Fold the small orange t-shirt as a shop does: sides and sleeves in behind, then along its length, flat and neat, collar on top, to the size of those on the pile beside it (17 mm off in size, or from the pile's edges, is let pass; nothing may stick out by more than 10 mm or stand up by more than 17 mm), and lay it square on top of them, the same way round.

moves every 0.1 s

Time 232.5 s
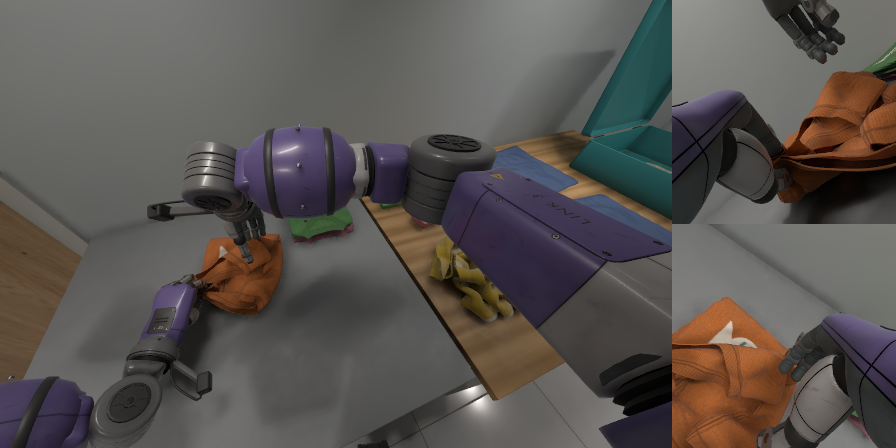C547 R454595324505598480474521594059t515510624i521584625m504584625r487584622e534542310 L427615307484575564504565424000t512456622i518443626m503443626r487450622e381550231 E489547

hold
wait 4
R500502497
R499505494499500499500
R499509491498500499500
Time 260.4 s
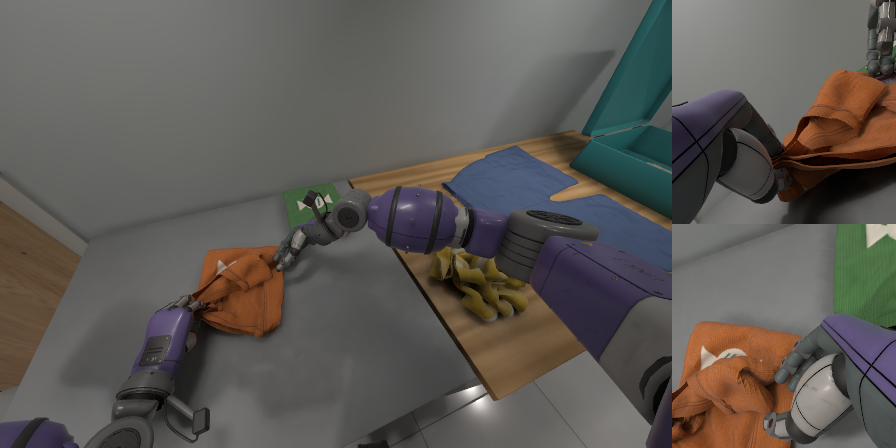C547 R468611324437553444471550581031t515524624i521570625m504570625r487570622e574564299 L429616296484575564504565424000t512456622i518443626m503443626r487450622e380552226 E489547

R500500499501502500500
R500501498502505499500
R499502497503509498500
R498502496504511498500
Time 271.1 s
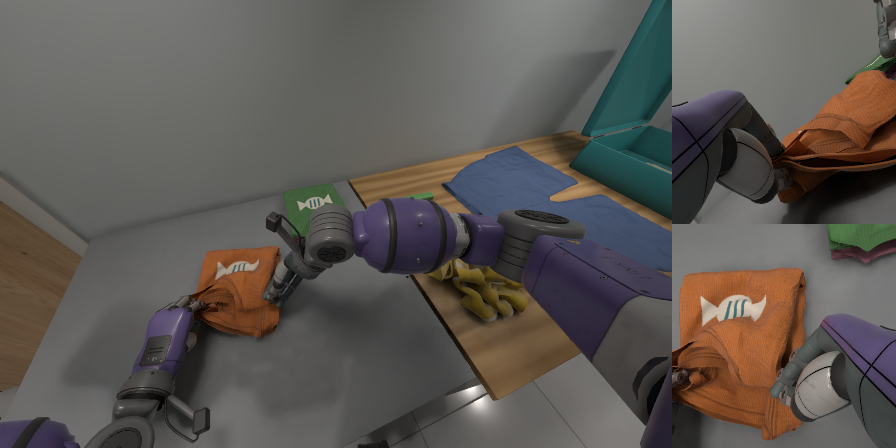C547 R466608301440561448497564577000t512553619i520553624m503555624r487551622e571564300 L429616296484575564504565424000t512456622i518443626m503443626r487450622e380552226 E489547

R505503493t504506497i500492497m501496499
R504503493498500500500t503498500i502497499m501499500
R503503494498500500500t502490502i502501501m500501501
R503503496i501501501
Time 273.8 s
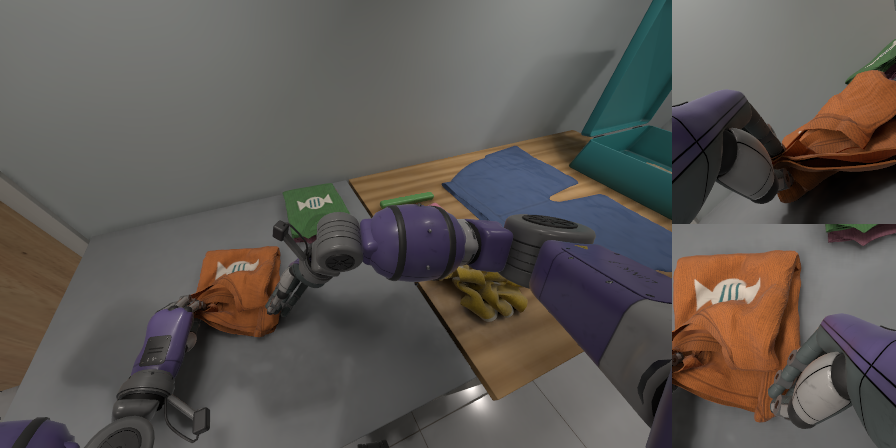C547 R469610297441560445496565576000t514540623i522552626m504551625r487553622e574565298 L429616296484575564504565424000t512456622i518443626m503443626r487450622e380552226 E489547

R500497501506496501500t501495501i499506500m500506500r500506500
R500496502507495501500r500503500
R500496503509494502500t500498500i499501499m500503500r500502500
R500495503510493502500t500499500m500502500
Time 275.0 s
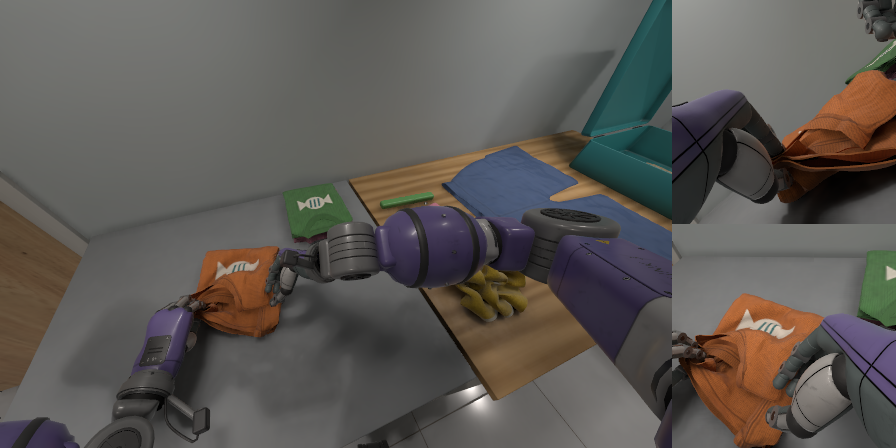C547 R469604301450578463463519591019t515530624i521564625m504564625r487564622e579562298 L429616296484575564504565424000t512456622i518443626m503443626r487450622e380552226 E489547

R500496503514490503500t500498500i500502500m500502500r500503500
R500497503514490503500r500502500
R500498503514491503500t500498500i500502500m500502500r500502500
R499499503513492503500
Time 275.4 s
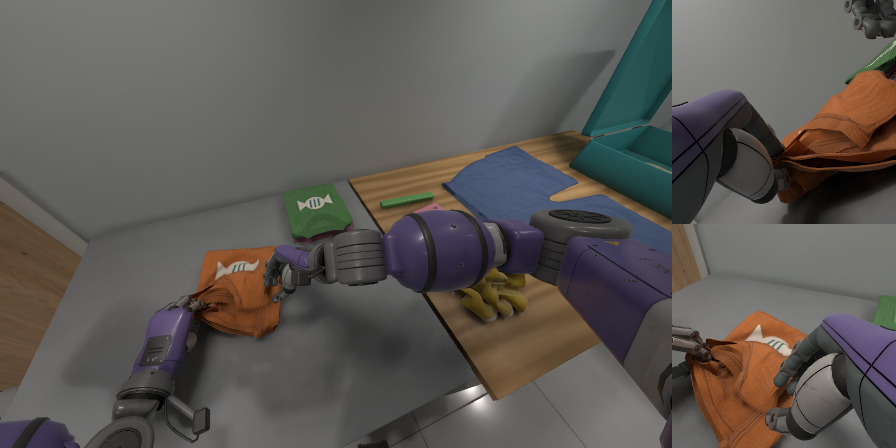C547 R469603303451583473449498586022t515528624i521566625m504566625r487567622e581562297 L429616296484575564504565424000t512456622i518443626m503443626r487450622e380552226 E489547

R499499503513492503500t500498500i500502500m500502500r500502500
R499499503513492503500r500501500
R499500503513491503500t500498500i500502500m500502500r500502500
R499501503513491503500i500501500r500501500e505499498
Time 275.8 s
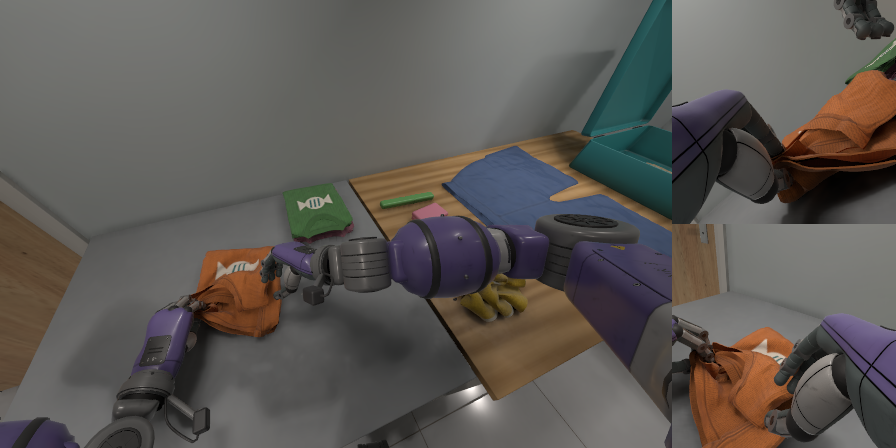C547 R469603305450585484439479577026t515526624i521568625m504568625r487568622e583562296 L429616296484575564504565424000t512456622i518443626m503443626r487450622e380552226 E489547

R499501503514491503500t500498500i500502500m500502500r500502500
R499501503515490503500i500501500
R499502504515490503500t501497500i500502500m500502500r500502500
R498502504516490504500
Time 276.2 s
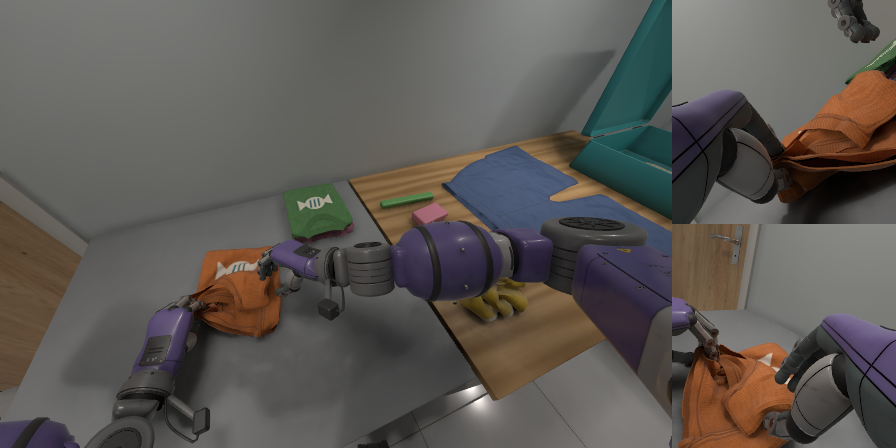C547 R468603307448585495431461560030t515524624i521570625m504570625r487571622e585563294 L429616296484575564504565424000t512456622i518443626m503443626r487450622e380552226 E489547

R498502504516490504500i500502500m500502500r500502500
R498502504516490503500t500499500
R498502505515490503500t500498500i500502500m500502500
R498502504515490503500i500501500m500501500r500501500
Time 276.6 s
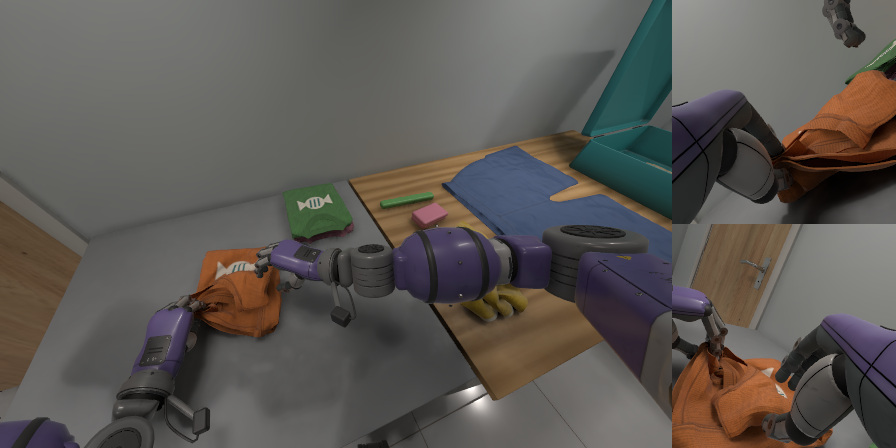C547 R467604309444582507425446538035t515522624i521572625m504572625r487572622e586565293 L429616296484575564504565424000t512456622i518443626m503443626r487450622e380552226 E489547

R499503504515490503500t500498500i500501500m500501500r500501500
R499503503514491503500i500501500m500501500r500501500
R499504503514491503500t500499500r500501500
R499504503513491503500i500501500m500501500
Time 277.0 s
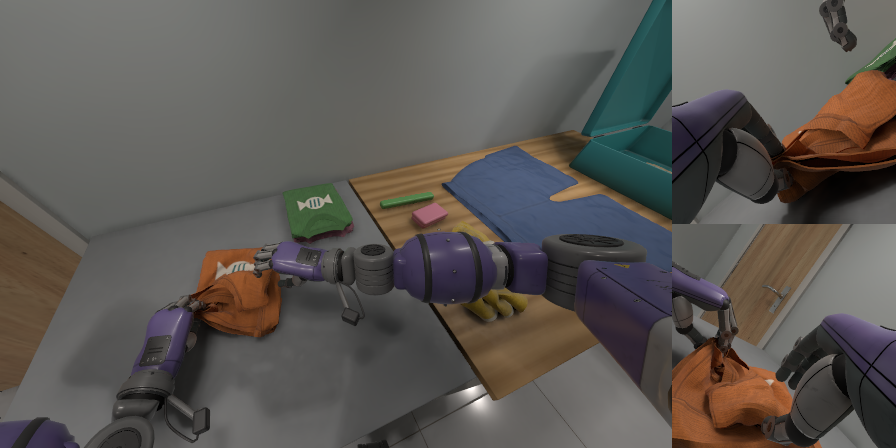C547 R466605311438577516424436514038t515521624i521573625m504573625r487573622e586568291 L429616296484575564504565424000t512456622i518443626m503443626r487450622e380552226 E489547

R499503503512492503500t500499500i500501500m500501500r500501500
R499503503511493502500
R499504502509494502500
R499504502508494502500
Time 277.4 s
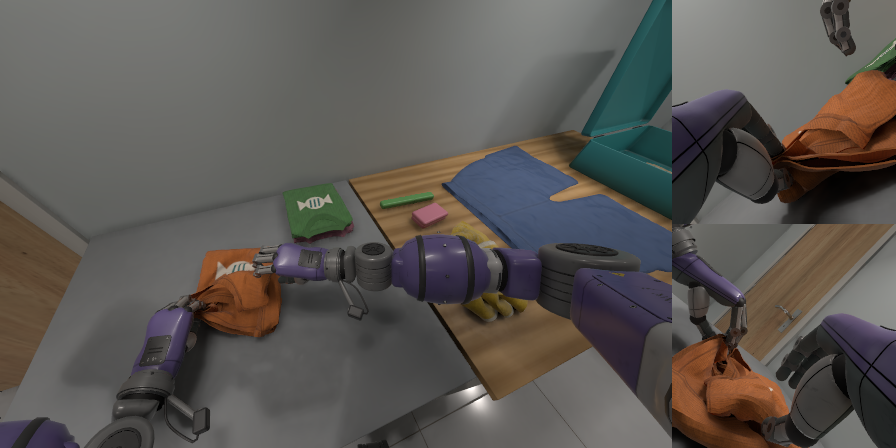C547 R466606312434572521426433495039t515520624i521574625m504574625r487574622e586571289 L429616296484575564504565424000t512456622i518443626m503443626r487450622e380552226 E489547

R499505501508495502500
R499505500507496501500
R498507499506496501500
R497509498506496502500
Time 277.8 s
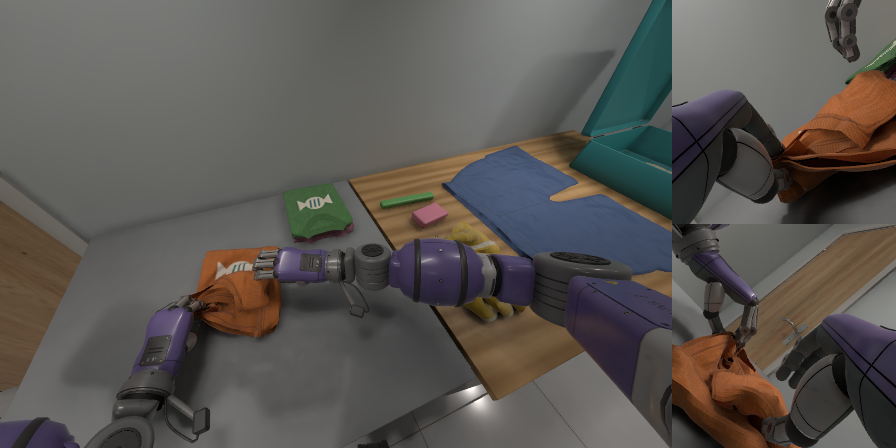C547 R465609312431568524428433483039t515520624i521574625m504574625r487574622e584574287 L429616296484575564504565424000t512456622i518443626m503443626r487450622e380552226 E489547

R497511498506497501500
R497510498505497501500
R496508498504497501500
R497506499
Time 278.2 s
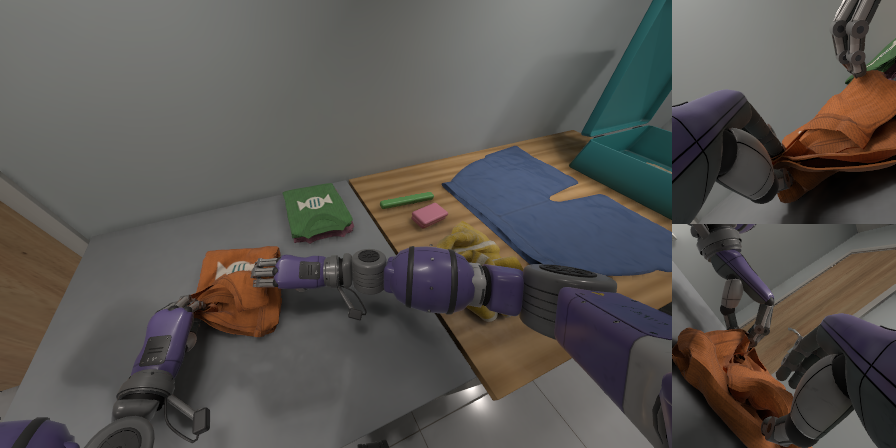C547 R464613311428565525431433474039t515520624i521574625m504574625r487574622e582578285 L429616296484575564504565424000t512456622i518443626m503443626r487450622e380552226 E489547

R499503499501499500500
hold
R500500500
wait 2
R498500501t500498500i500501500m500502500r500502500
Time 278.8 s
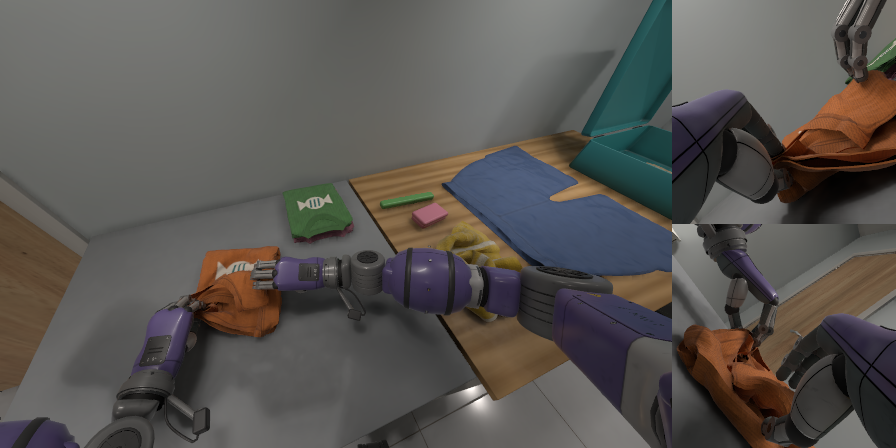C547 R463613311428564525431433473039t515520624i521574625m504574625r487574622e582578285 L429616296484575564504565424000t512456622i518443626m503443626r487450622e380552226 E489547

R496499502t500497500i500503500m500503500r500503500
R493498502t500496500i500504500m500503500r500504500
R491498502t500498500i500502500r500502500
R491498502t500497500i500503500m500503500r500503500
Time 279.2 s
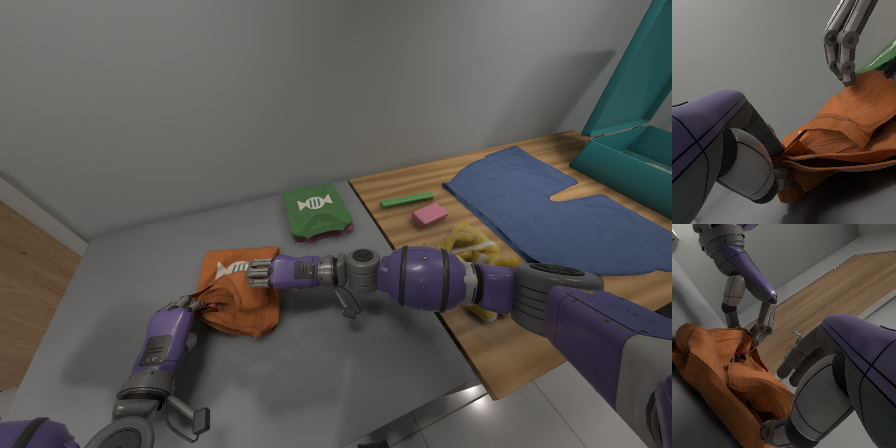C547 R461613312428564525431433473045t515517624i521577625m504577625r487578622e579578286 L429616296484575564504565424000t512456622i518443626m503443626r487450622e380552226 E489547

R491498502i500502500m500502500
R491500501
R492501500
R492501500
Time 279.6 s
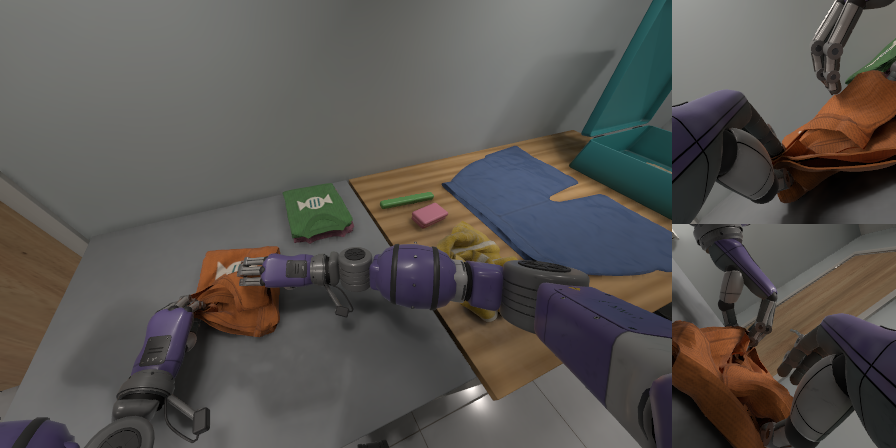C547 R457613312428564525431433473050t515514624i521579625m504579625r487580622e576579288 L429616296484575564504565424000t512456622i518443626m503443626r487450622e380552226 E489547

R492501499
R492502499
R492502499
R492501498
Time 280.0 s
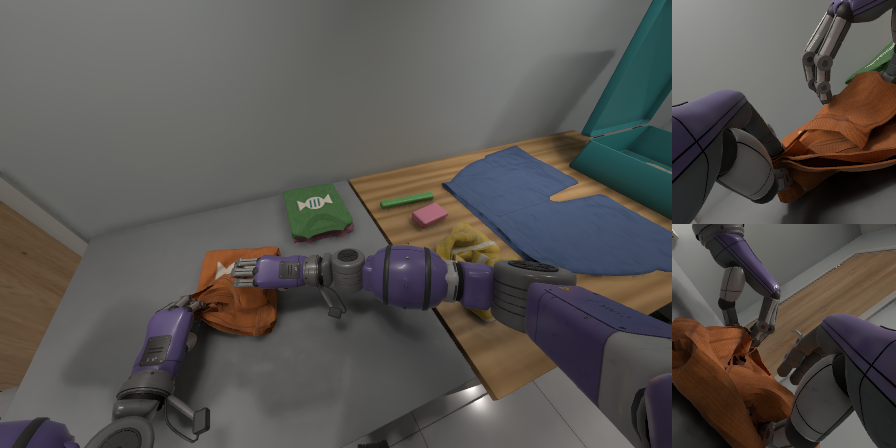C547 R454613312428564525431433473050t515514624i521579625m504579625r487580622e573580288 L429616296484575564504565424000t512456622i518443626m503443626r487450622e380552226 E489547

R493500498
R492499498
R492500498
R493500498
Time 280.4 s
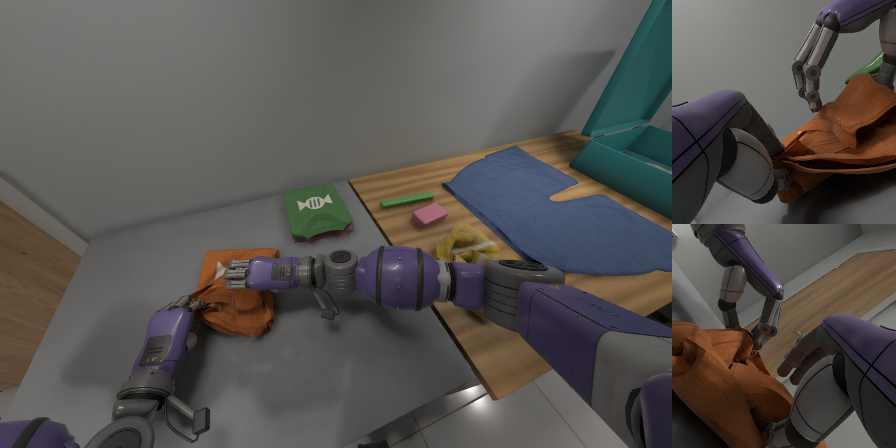C547 R450613311428564525431433473050t515514624i521579625m504579625r487580622e570580289 L429616296484575564504565424000t512456622i518443626m503443626r487450622e380552226 E489547

R494500498
R495500499
R497500499t501502500i500498500m500498500r500498500
Rt501505500i500497500r500494500
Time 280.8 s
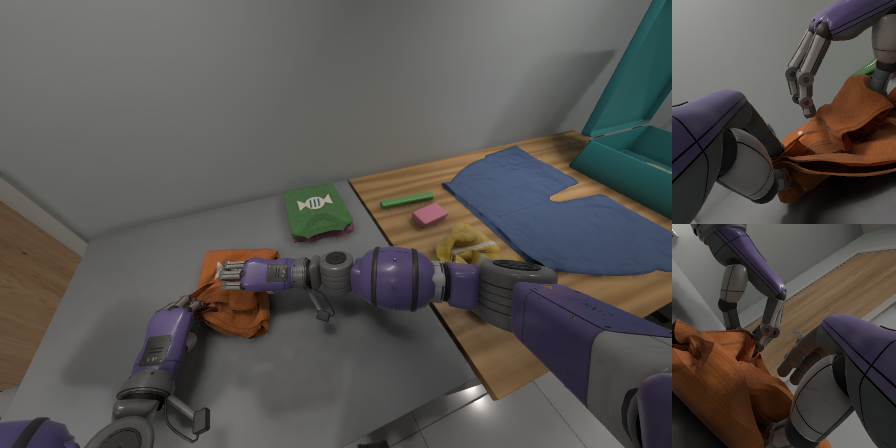C547 R448613311428564525431433473049t515514624i521579625m504579625r487580622e568581289 L429616296484575564504565424000t512456622i518443626m503443626r487450622e380552226 E489547

R501500500t500503500i500498500m500498500r500498500
R502501501t500504500i500498500r500495500
R502501501t501512498i500493499m500496499r500495500
R502501501t500504500i500495500m500495500r500497500
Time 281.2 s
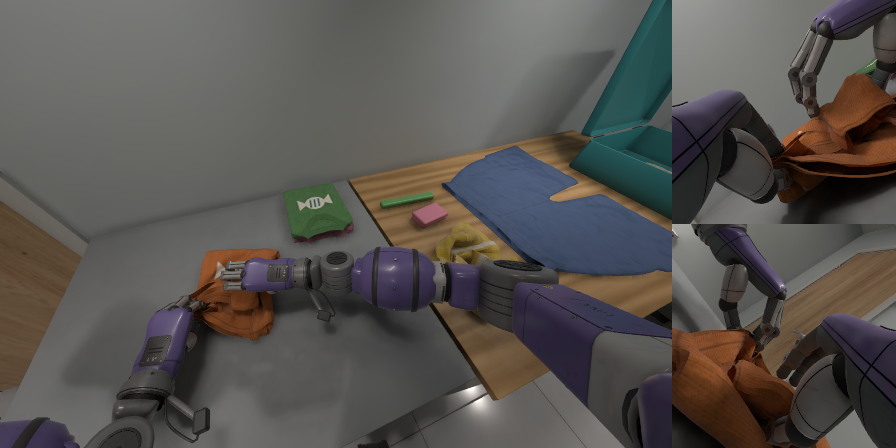C547 R448614311428564525431433473040t515521624i521575625m504576625r487573622e569581289 L429616296484575564504565424000t512456622i518443626m503443626r487450622e380552226 E489547

R502500500t500506499i500496499m500497499r500496500
R502500500t499497501i500499500m500499500r500498500
R502500500t500502500i500496500m500496500r500496500
R502501501t500502501i500497501
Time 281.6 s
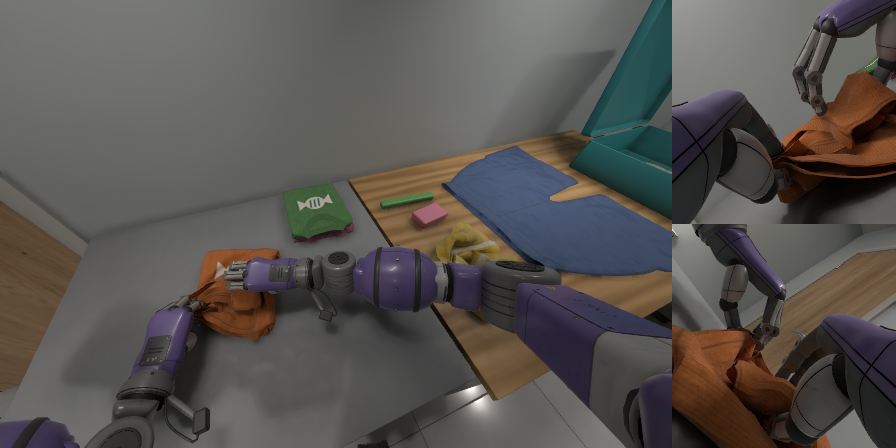C547 R449614311428564525431433473033t515524624i521570625m504572625r487570622e570581289 L429616296484575564504565424000t512456622i518443626m503443626r487450622e380552226 E489547

R502501501i500497500m500496500r500496500
R502501501t500503500i500497500m500496500
R502500500t500507498i500495499m500498500r500495500
R502500500t501519494i500488497m500495498
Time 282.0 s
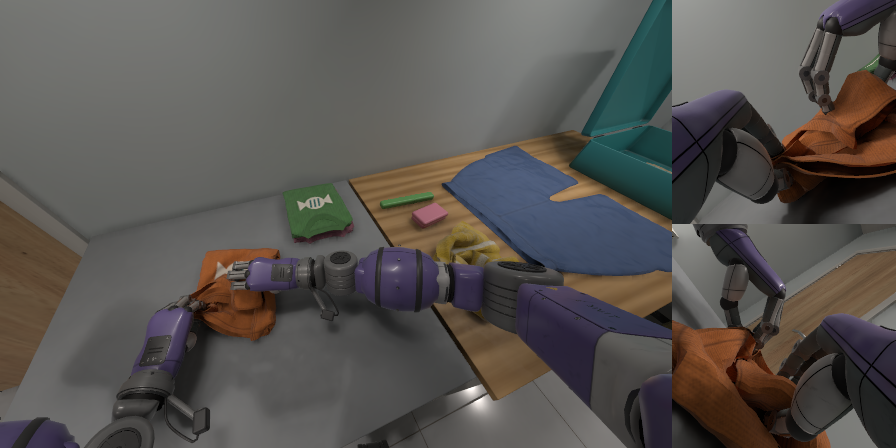C547 R450614311428564525431433473023t515528624i521566625m504567625r487565622e570581289 L429616296484575564504565424000t512456622i518443626m503443626r487450622e380552226 E489547

R502501501t503529489i499483494m500492497r500497500
R502501501t503525490i499486495m500492497r500498500
R502501500t502516493i499489496m500494499r500497500
R502501500t502516493i500488496
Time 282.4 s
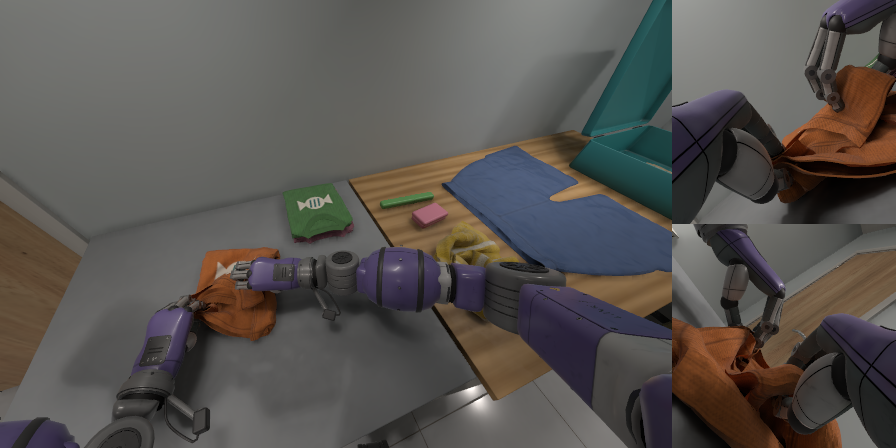C547 R451614311428564525431433473001t516543620i520559623m504560623r487561622e571581288 L429616296484575564504565424000t512456622i518443626m503443626r487450622e380552226 E489547

R502501500t502517492i500486495m501495499r500497500
Rt503518492i500485495m501494499r500497500
Rr500497500
R500500500t502519491i499484494m500494498r500497500
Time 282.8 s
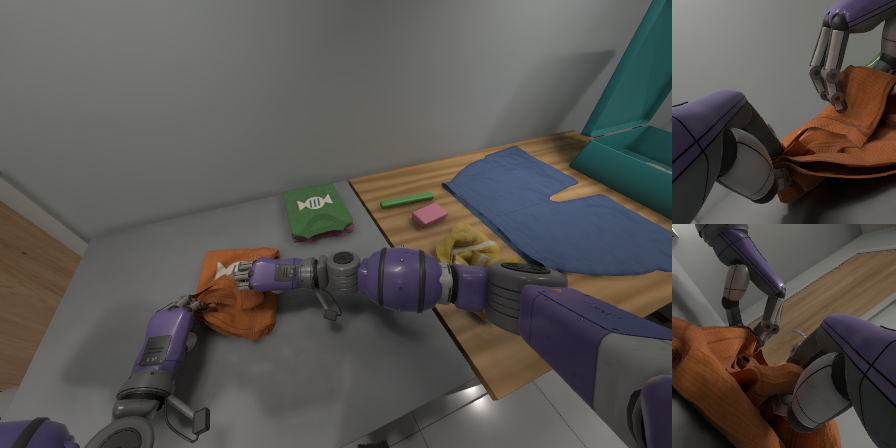C547 R452614311428564525431433473001t517543621i521558624m505559624r487557622e571581288 L429616296484575564504565424000t512456622i518443626m503443626r487450622e380552226 E489547

Rt502520491i499483494m500493498r500497500
Rt502521490m500493497
Ri498483493m500493497r500498500
Rt502523489i497482493m500492497r500498500
hold
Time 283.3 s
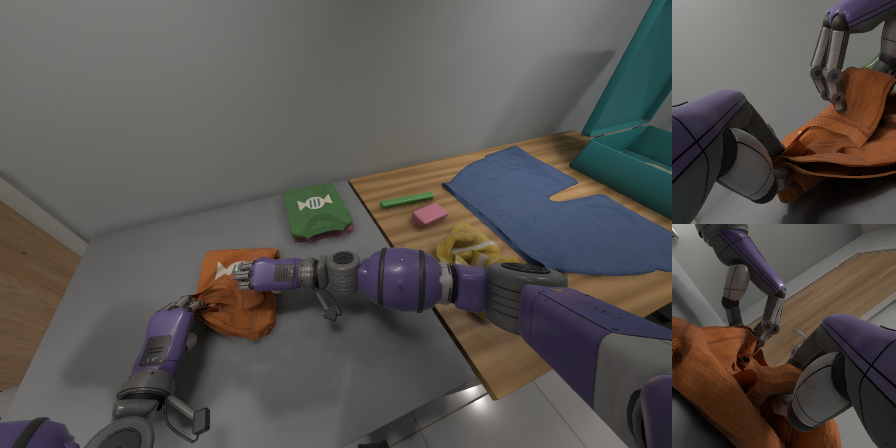C547 R452615311428564525431433473000t516543622i520558625m504557624r487554622e571581288 L429616296484575564504565424000t512456622i518443626m503443626r487450622e380552226 E489547

hold
Rt503524488i500481492m501492497r500499500
Ri500480492r500499500
hold
Rt501525488m500491496r500499500
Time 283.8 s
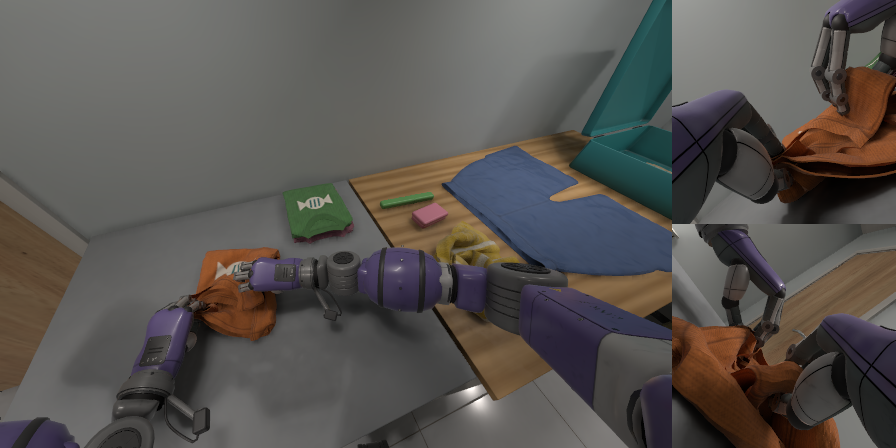C547 R452614311428564525431433473000t518543622i526556625m505556624r487553622e571581288 L429616296484575564504565424000t512456622i518443626m503443626r487450622e380552226 E489547

Rr500498500
Rm500492497
Rt502524488
hold
Ri493482492 Lt507476488i502520492m502511495
Rm500492496 Lt505486494i502513494m502507496r500497500
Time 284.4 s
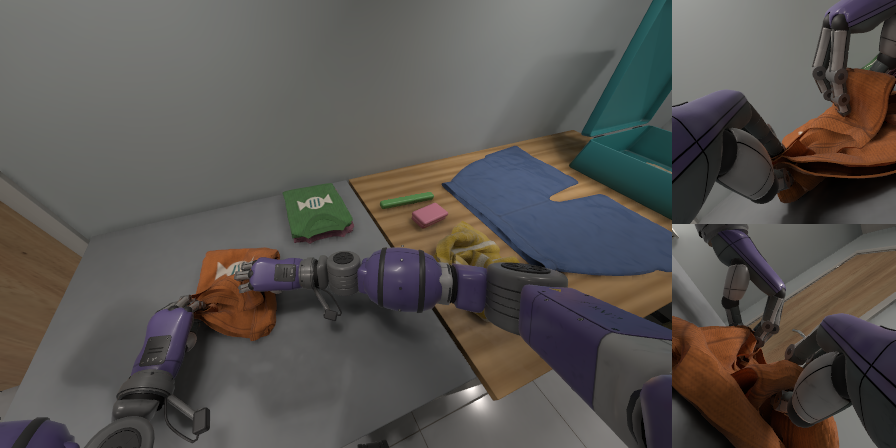C547 R451614311428564525431433473000t516545622i525556626m504555625r487551622e571581288 L429616296484575564504565424000t512456622i518443626m503443626r487450622e380552226 E489547

R500499500499500500500i495480491r500499500 L500500499t504502500i502503498m501500498r500492500
Rt505524488m501492496 Lt503511502i502496499m501496499
R501498501498500500500 L500500499i502498500m500498500r500493500
R501498501497501500500 Lt502514502i502494500m500494500r500492500
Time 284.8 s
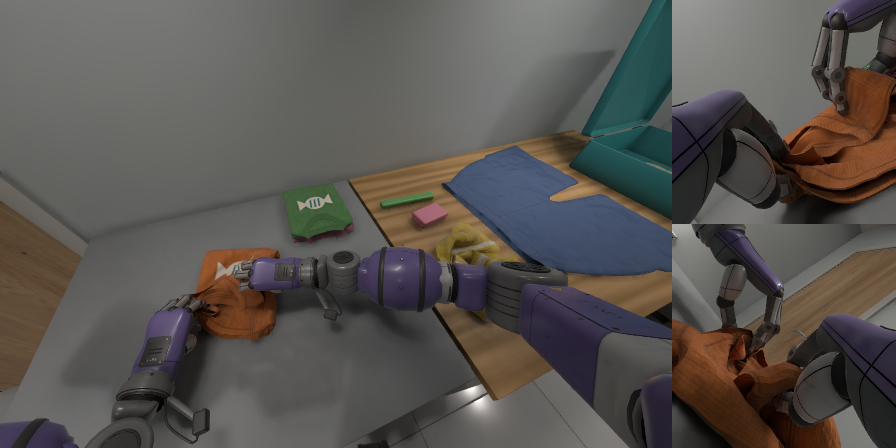C547 R452614312428565524431433474000t515545622i523557626m504556625r487550622e571580288 L429616296484575564504565424008t515464624i521441625m504440625r487442622e380552226 E489547

R501498500497501500500m501491496 L500500499t500507501i501496500
R501498500496500500500 Lt500505500i500495500m500495500r500494500
R501497501496500500500 L500501499
R500497501496500500500 L500501499t500503500i499496500m500496500r500496500
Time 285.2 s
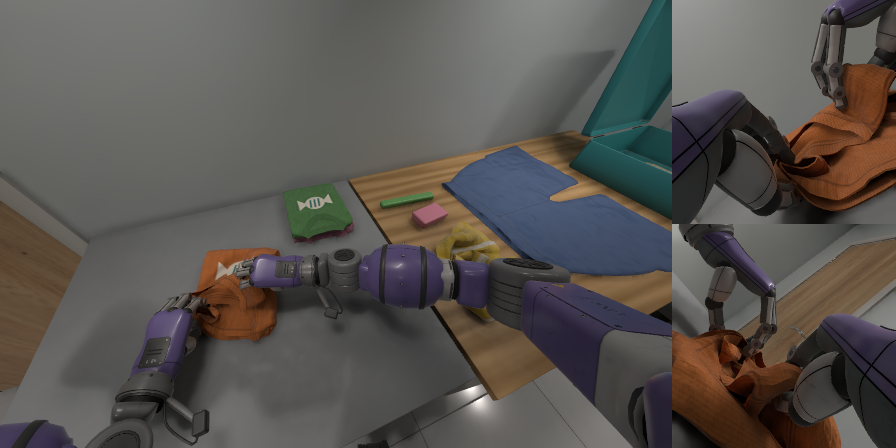C547 R452613312428566521431431478000t515545622i523557626m504556625r487550622e572579289 L429616295484575564504565424022t515472624i521435625m504435625r487435622e380552226 E489547

R500498500496501500500 Lt500503500i500496500m500496500r500496500
R501498500496501500500 L500500499t500504500i500495500m500496500r500495500
R501498500495500500500 L500499499t500504500m500497500
R501498500495500500500 L501498499
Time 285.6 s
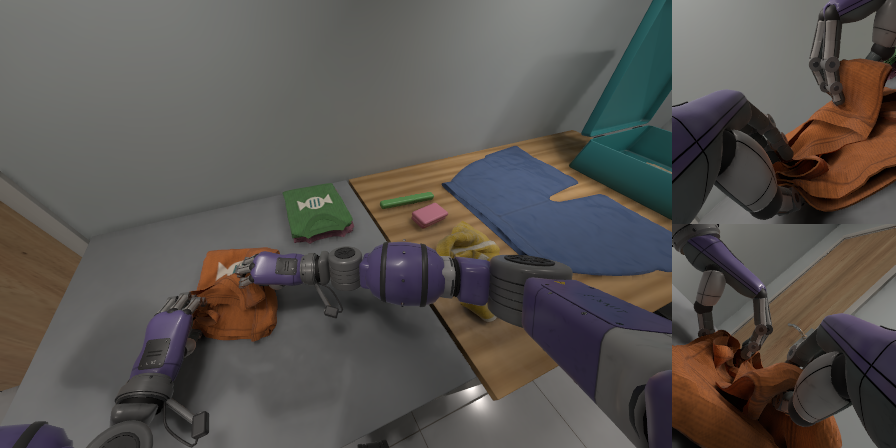C547 R452612312428567517430430483000t515545622i523557626m504556625r487550622e572578290 L429616295484575564504565424030t515476624i521430625m504430625r487429622e380552225 E489547

R501498500496501500500 L501496499499500500500i500499500m500498500r500499500
R501498499496501500500 L500494499498500500500
R501498499496501500500 L500491498498500499500t500502500i500498500m500498500r500498500
R501498499495501500500 L501490498498500499500
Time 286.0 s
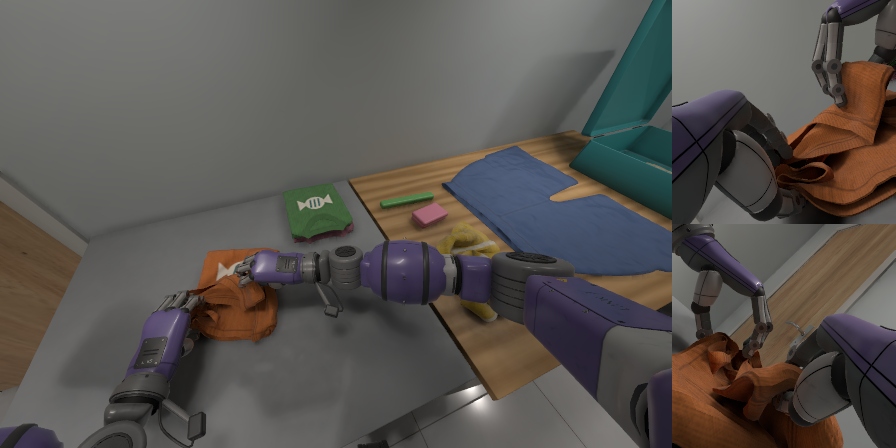C547 R453612311428568514430429489000t515545622i523557626m504556625r487550622e573577291 L430614294485577562504564423034t515478624i521429625m504428625r487428622e379550224 E489547

R501498498495501500500 L501489498497500499500t500502500i500498500m500498500r500498500
R502499497495501500500 L500489499496500499500
R502499497495501501500 L501489499496500499500t500502500i500498500m500498500r500498500
R502498497495501501500 L501490499497500499500
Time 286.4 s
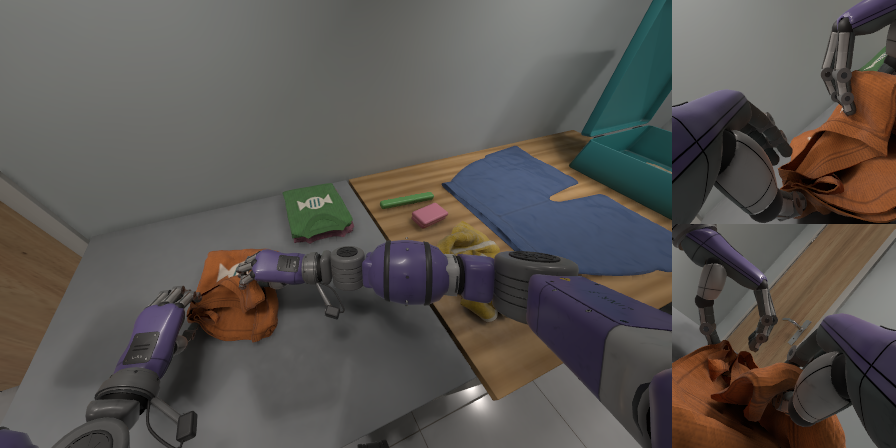C547 R453611310428569510430428495000t515545622i523557626m504556625r487550622e574577290 L430609293486580558505559420038t515480624i521427625m504426625r487426622e378547221 E489547

R502498497495502500500 L500491500496500499500t500502500i500498500r500498500
R502499497495502500500 L499493502495499498500m500499500
R502500496495501500500 L499493504494499498500t500502500i500498500m500498500r500498500
R502499497496501500500 L498494507492500498500r500499500
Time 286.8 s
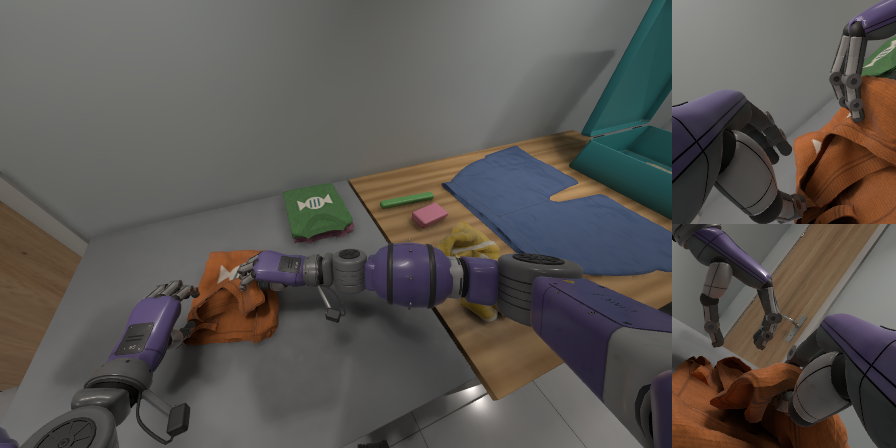C547 R454610308428569506431428502000t515545622i523556626m504556625r487550622e575577290 L430606294487584552507553416042t515481624i521424625m504425625r487424622e377544219 E489547

R502499497497501500500 L497493510491500498500t500502500i500498500m500498500r500498500
R502500496498501500500 L496493512490499498500
R502501496498501500500 L496493513489499497500t500502500i500498500m500498500r500498500
R502501495498502500500 L496493514489499497500
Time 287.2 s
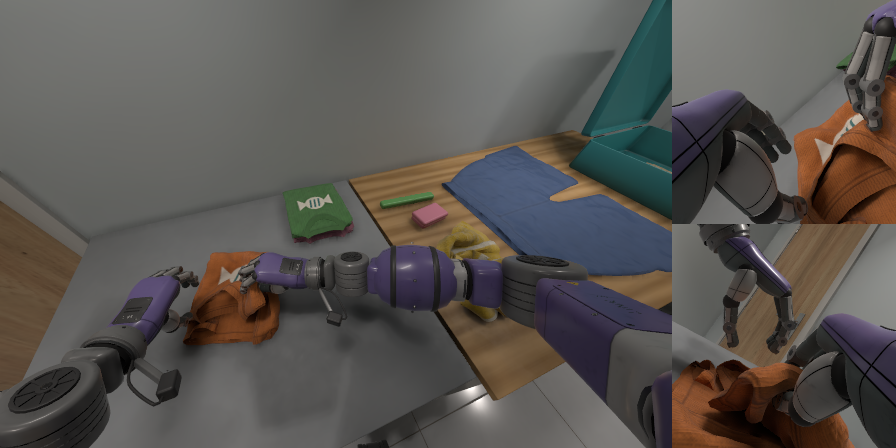C547 R455610307428570505431428506000t515545622i523556626m504556625r487550622e576577289 L429604298490592539510540409046t515483624i521422625m504422625r487422622e377540219 E489547

R501501494 L496493515489499497500t500503500i500498500m500498500r500498500
R501502494499502501500 L496493516488499497500
R501502494499502501500 L495494516487499497500i500498500m500498500r500498500e500489515
R502503494499502500500 L496495516488499497500
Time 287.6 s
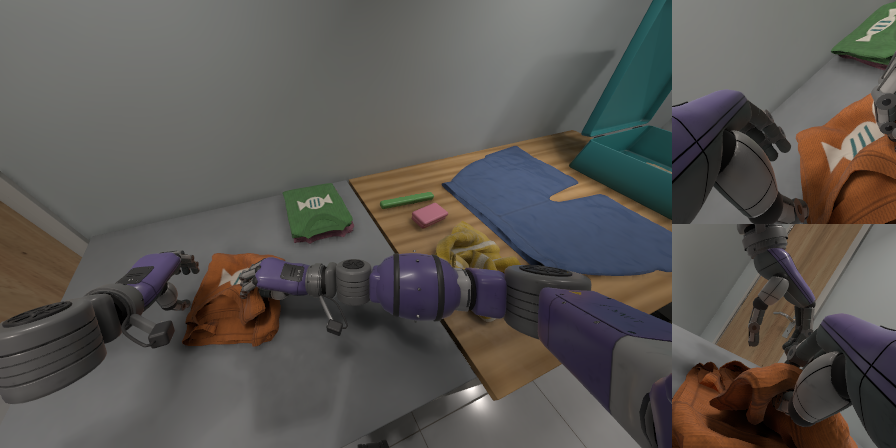C547 R456611304428569505431428510000t515545622i523556626m504556625r487550622e577580286 L427601304494597522512523403050t514486624i521420625m504420625r487420622e377536224 E489547

R502502495 L496495515489499497500t501502500m500498500r500498500
R501503494499501500500 L496496514490499497500
R501502495 L496497512491499497500i500499500
R501502495499501500500 L497497511492500498500t500501500
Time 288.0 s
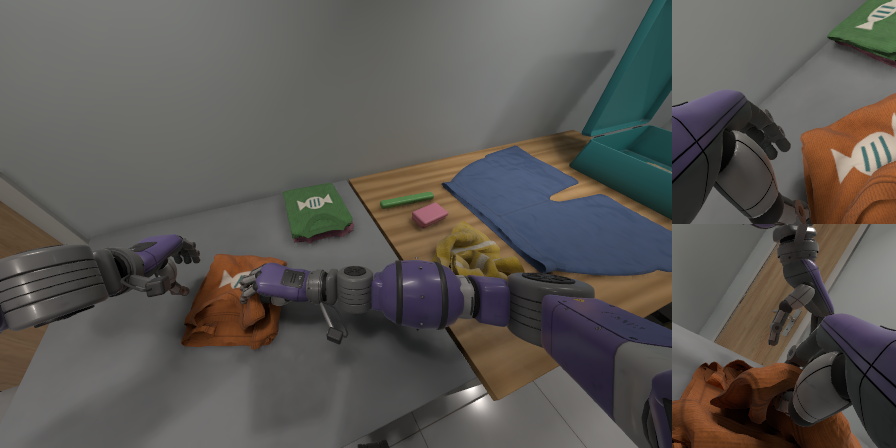C547 R456612302428569506431428512000t515545622i523556626m504556625r487550622e578581284 L426599309497600509514509401053t515487624i521420625m504419625r487418622e377533230 E489547

R501502497499501500500 L498497509494500498500
R500501498 L498498506496500499500
R500500499 L499499503498500500500
hold
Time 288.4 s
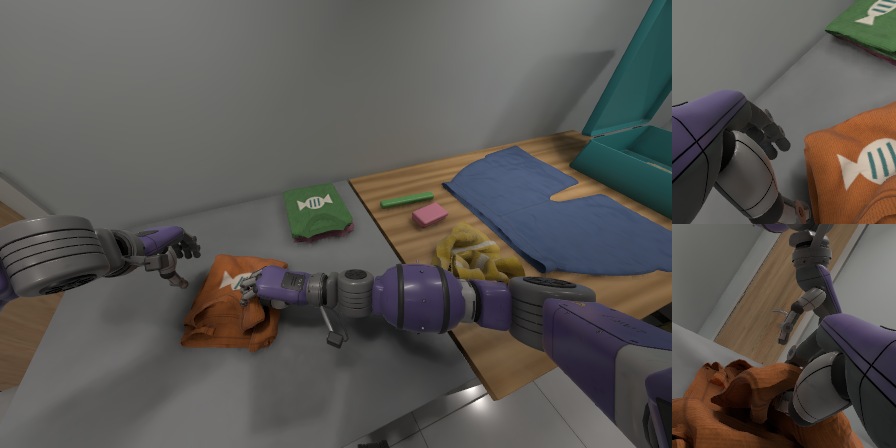C547 R456612301428569506432428513000t515545622i523556626m504556625r487550622e579582283 L425598313500600500514500401054t515488624i522419625m504419625r487418622e378532234 E489547

L500500500
hold
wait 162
L499500500500501499500
L499500499501502499500
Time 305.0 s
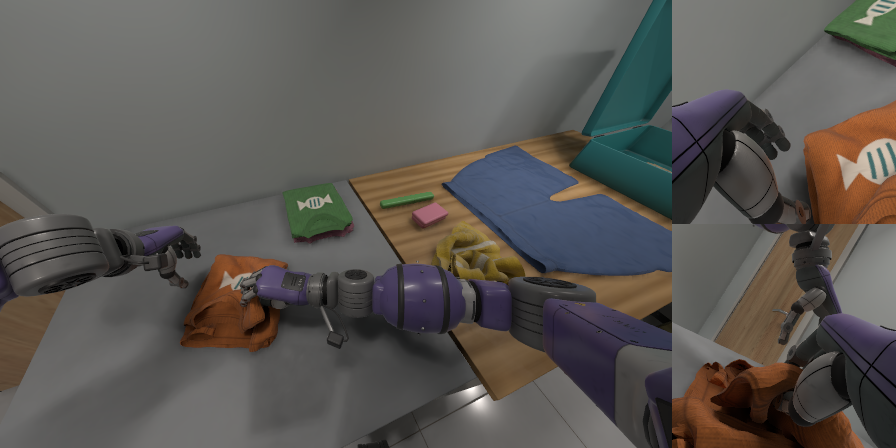C547 R456612301428569506432428513000t515545622i524556626m504556625r487550622e579582283 L425598312500600500513500401054t515488624i522419625m504419625r487418622e378532233 E489547

L497501498502504499500
L497501497503506498500
L496501496504508497500
L496501495505510496500
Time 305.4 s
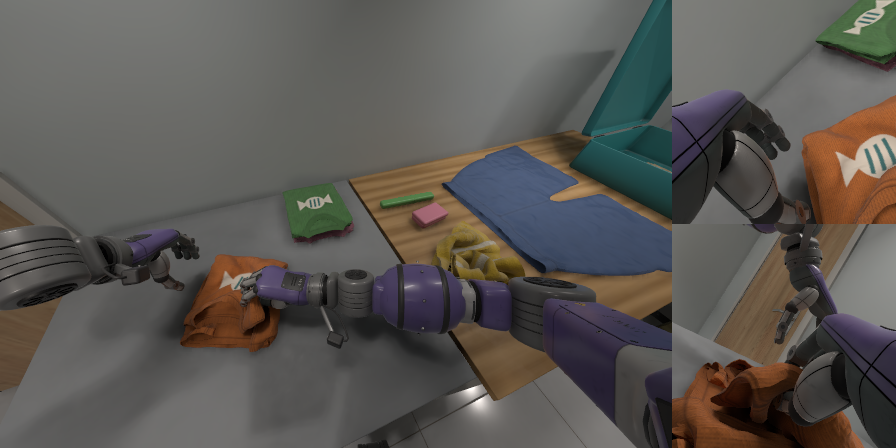C547 R456612301428569506432428513000t515545622i524556626m504556625r487550622e579582283 L423598311504600505503505400054t515488624i522419625m504419625r487418622e377532228 E489547

L494502494506512496500
L494502494506513495500t500499500i499500500m500501500r500501500
L494502494506514495500
L494502494507515495500i500501500
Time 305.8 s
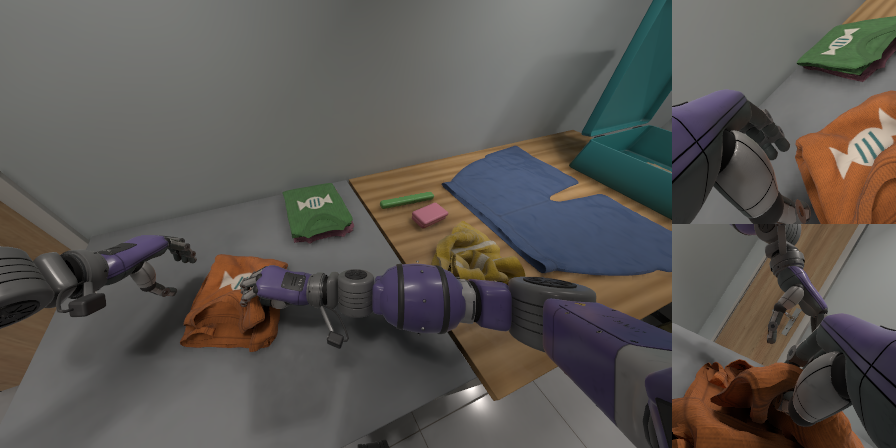C547 R456612301428569506432428513000t515545622i524556626m504556625r487550622e579582283 L421599309513598513484514402053t515487624i521419625m504419625r487419622e376532218 E489547

L494503493507515495500
L494502494507514495500t500499500
L494502495506513495500
L495502496506511496500
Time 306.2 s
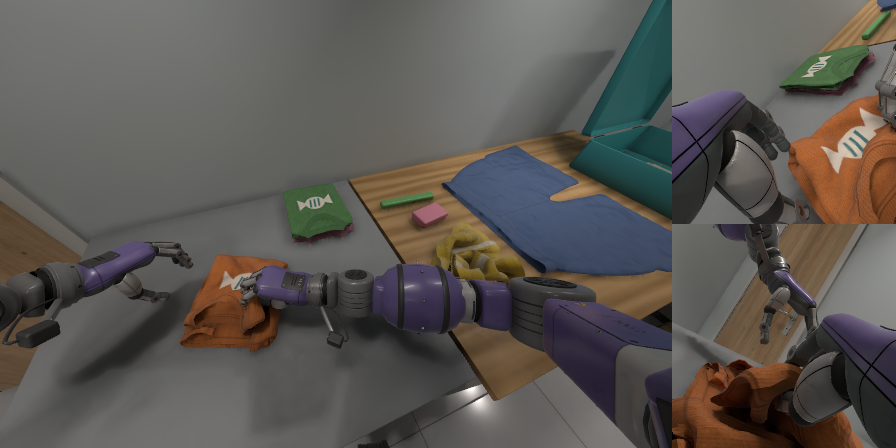C547 R456612301428569506432428513000t515545622i524556626m504556625r487550622e579582283 L419600307523596518466526409052t515487624i521420625m504419625r487419622e376532212 E489547

L496502496505510497500i500501500m500501500r500501500
L496502496505511497500
L496503495506512496500
L496502496506512495500t500499500
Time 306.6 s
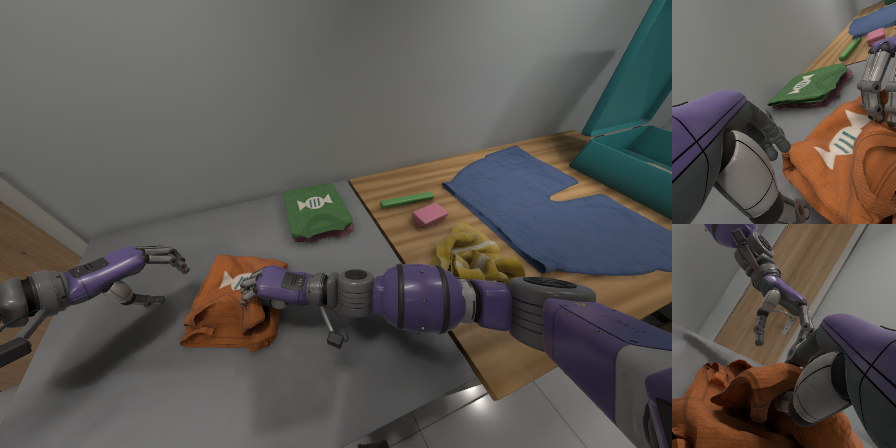C547 R456612301428569506432428513000t515545622i524556626m504556625r487550622e579582283 L417601305530593521456533417051t515487624i521420625m504420625r487420622e376533211 E489547

L497502497506512496500m500501500r500501500
L498502497506512496500
L499503497505510496500
L499503497505509497500
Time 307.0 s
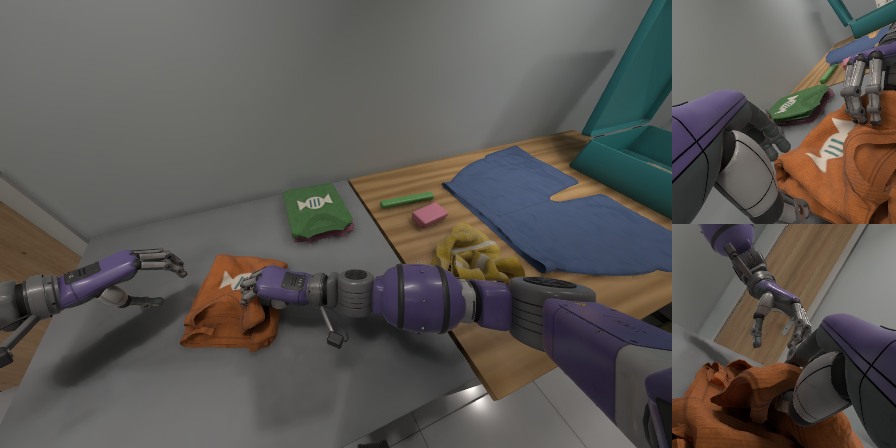C547 R456612301428569506432428513000t515545622i524556626m504556625r487550622e579582283 L417602304540589524444544430050t515486624i521420625m504421625r487421622e376535213 E489547

L499505497505510497500i500501500
L498506496505511496500t500499500m500501500
L498507496505511496500m501500500
L498507496505511496500m500501500r500501500
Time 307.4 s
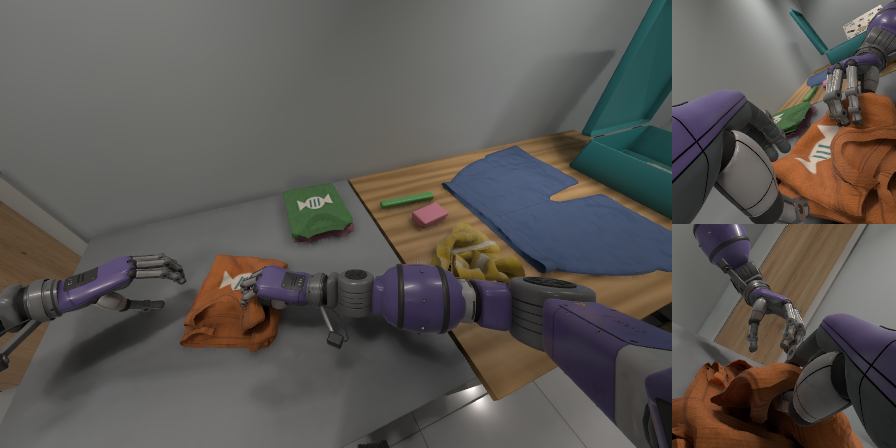C547 R456612301428569506432428513000t515545622i524556626m504556625r487550622e579582283 L416604302548584523436552443049t516485624i521421625m504421625r487421622e377542215 E489547

L499507496506511496500i500501500
L499508496506511496500t500499500e505520508
L499508496505511497500e506521509
L500508497504510497500e507521509
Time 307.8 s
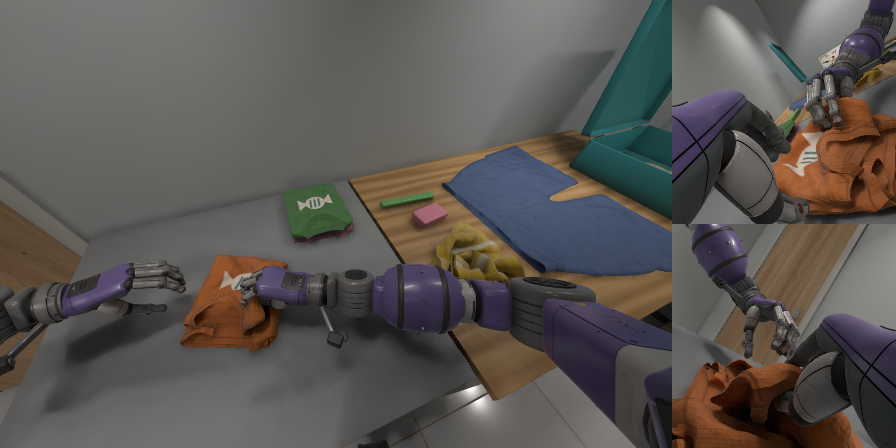C547 R456613301428569506432428513000t515545622i524556626m504556625r487550622e579582283 L416607301556580522432559457047t516485624i521422625m504422625r487421622e379551219 E489547

L500508497504510497500e507520511
L500508496504510497500e508520510
L500507497505509497500i500501500r500501500e509521509
L500507497504508497500e509518510
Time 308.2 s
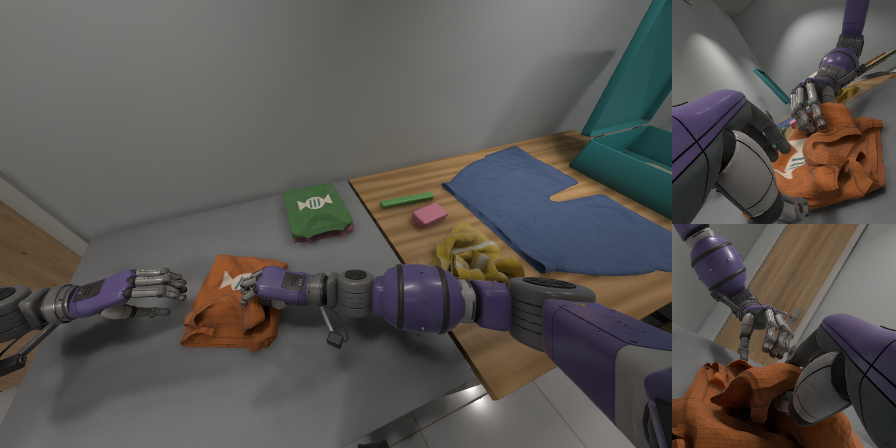C547 R456613301428569506432428513000t515545622i524556626m504556625r487550622e578582283 L416610299563575519430566473047t516484624i521422625m504422625r487422622e382559223 E489547

L500506497503508498500e508515511
L500505498503507498500t499499500m500501500e507512510
L500505499502505498500t500494500i500503500m500502500e507511508
L500504499502504499500t500499500i500501500m500501500e506509507
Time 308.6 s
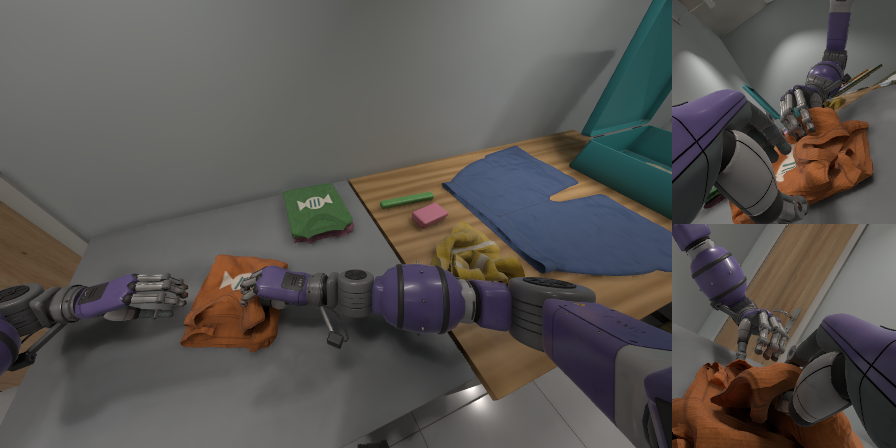C547 R456613301428569506432428513000t515545622i524556626m504556625r487550622e579582283 L416613298567573515430569482043t515481624i521424625m504423625r487422622e386565227 E489547

L500503499501503499500e504506504
Li500499500e503505502
Li500499500
L500500500501500500500
